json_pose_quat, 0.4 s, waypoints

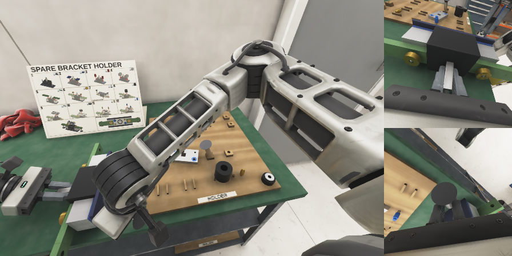R 301 62 871, 20 19 -96, -69 72 0, 16. L 437 225 833, -13 -87 -48, -99 15 0, 16. Base. Head -20 40. Camera 120 -29 1258, 72 -26 -65, -34 -94 0
{"right": {"position": [0.301, 0.062, 0.871], "rotation": [0.131, -0.370, 0.918, 0.051], "gripper": 0.016}, "left": {"position": [0.437, 0.225, 0.833], "rotation": [0.388, 0.559, -0.653, 0.334], "gripper": 0.016}, "base": [0.000, 0.000, 0.000], "head": [-0.350, 0.701]}

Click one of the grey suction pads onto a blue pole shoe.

{"right": {"position": [0.271, 0.153, 0.856], "rotation": [0.223, -0.597, 0.749, 0.180], "gripper": 0.000}, "left": {"position": [0.437, 0.225, 0.829], "rotation": [0.390, 0.559, -0.651, 0.333], "gripper": 0.000}}
